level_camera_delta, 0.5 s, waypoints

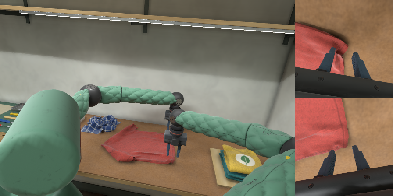R 177 617 857, -1 100 0, 99 1 -15, 40. L 202 616 1111, -1 100 0, 99 1 -15, 40. Base. Camera 680, 3 35 94, 100 -7 0

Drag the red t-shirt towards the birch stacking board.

R501538499500500502499 L498538505500500502501 B500500500
